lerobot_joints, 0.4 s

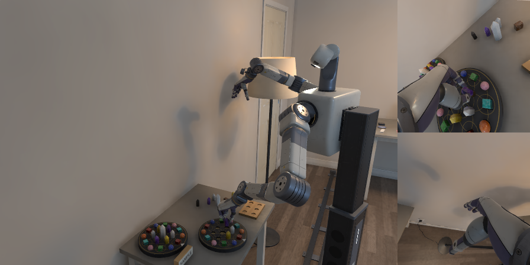R joints 98 23 -70 91 -116 97 -119, 605 -54 572, 0 0 -100, 100 0 0, 96, tips 15 -12 123, 21 106 124, 4 106 125, -13 107 122, -28 104 102. L joints -45 46 -1 117 -3 -41 62, 289 395 63, 0 0 -100, -95 -32 0, 5, tips 15 -33 124, 16 -61 125, 7 -45 63, -10 -42 56, -22 -42 51. Torso joints 847. Camera -529 1269 886, 72 -62 -30, -66 -75 -2
{"right_j1.pos": 98.2, "right_j2.pos": 22.9, "right_j3.pos": -70.0, "right_j4.pos": 90.8, "right_j5.pos": -116.5, "right_j6.pos": 97.4, "right_j7.pos": -118.6, "right_grip.pos": 100, "right_thumb_x.pos": 15.0, "right_thumb_y.pos": -12.0, "right_thumb_z.pos": 123.1, "right_index_x.pos": 21.1, "right_index_y.pos": 105.6, "right_index_z.pos": 124.2, "right_middle_x.pos": 4.0, "right_middle_y.pos": 106.3, "right_middle_z.pos": 125.3, "right_ring_x.pos": -12.5, "right_ring_y.pos": 106.7, "right_ring_z.pos": 121.6, "right_little_x.pos": -28.1, "right_little_y.pos": 104.4, "right_little_z.pos": 102.2, "left_j1.pos": -45.0, "left_j2.pos": 46.2, "left_j3.pos": -0.9, "left_j4.pos": 116.7, "left_j5.pos": -2.7, "left_j6.pos": -41.3, "left_j7.pos": 62.5, "left_grip.pos": 5, "left_thumb_x.pos": 15.2, "left_thumb_y.pos": -33.4, "left_thumb_z.pos": 123.6, "left_index_x.pos": 15.6, "left_index_y.pos": -61.3, "left_index_z.pos": 124.5, "left_middle_x.pos": 6.6, "left_middle_y.pos": -45.0, "left_middle_z.pos": 62.6, "left_ring_x.pos": -10.0, "left_ring_y.pos": -42.4, "left_ring_z.pos": 56.1, "left_little_x.pos": -21.7, "left_little_y.pos": -41.5, "left_little_z.pos": 51.3, "t1.pos": 847.1}

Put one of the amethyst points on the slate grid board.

{"right_j1.pos": 98.2, "right_j2.pos": 22.9, "right_j3.pos": -70.0, "right_j4.pos": 90.8, "right_j5.pos": -116.5, "right_j6.pos": 97.4, "right_j7.pos": -118.6, "right_grip.pos": 100, "right_thumb_x.pos": 14.9, "right_thumb_y.pos": -12.0, "right_thumb_z.pos": 123.1, "right_index_x.pos": 21.1, "right_index_y.pos": 105.6, "right_index_z.pos": 124.3, "right_middle_x.pos": 3.9, "right_middle_y.pos": 106.3, "right_middle_z.pos": 125.3, "right_ring_x.pos": -12.6, "right_ring_y.pos": 106.7, "right_ring_z.pos": 121.6, "right_little_x.pos": -28.1, "right_little_y.pos": 104.3, "right_little_z.pos": 102.2, "left_j1.pos": -43.5, "left_j2.pos": 45.3, "left_j3.pos": -2.3, "left_j4.pos": 114.2, "left_j5.pos": -2.9, "left_j6.pos": -39.7, "left_j7.pos": 62.1, "left_grip.pos": 0, "left_thumb_x.pos": 16.1, "left_thumb_y.pos": -45.0, "left_thumb_z.pos": 119.8, "left_index_x.pos": 17.5, "left_index_y.pos": -49.3, "left_index_z.pos": 120.6, "left_middle_x.pos": 6.6, "left_middle_y.pos": -45.0, "left_middle_z.pos": 62.5, "left_ring_x.pos": -10.1, "left_ring_y.pos": -42.6, "left_ring_z.pos": 55.7, "left_little_x.pos": -21.2, "left_little_y.pos": -41.1, "left_little_z.pos": 51.7, "t1.pos": 847.1}
